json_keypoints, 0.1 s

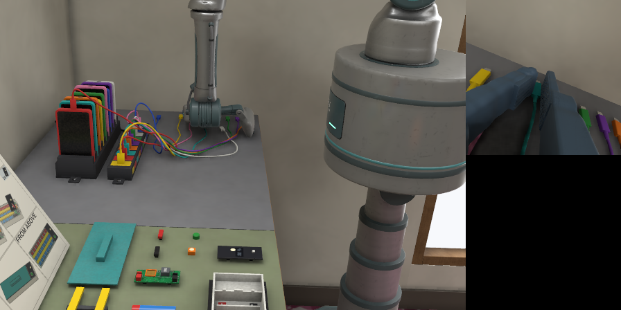R 471 -335 18, 2 -95 -32, -99 -5 10, 10. Base. Camera 444 1160 539, -4 -91 -40, -100 2 4
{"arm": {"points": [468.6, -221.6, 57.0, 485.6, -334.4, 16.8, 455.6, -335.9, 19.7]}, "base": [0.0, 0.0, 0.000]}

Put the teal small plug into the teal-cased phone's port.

{"arm": {"points": [469.3, -220.6, 86.0, 481.1, -333.4, 45.6, 461.2, -334.4, 47.6]}}
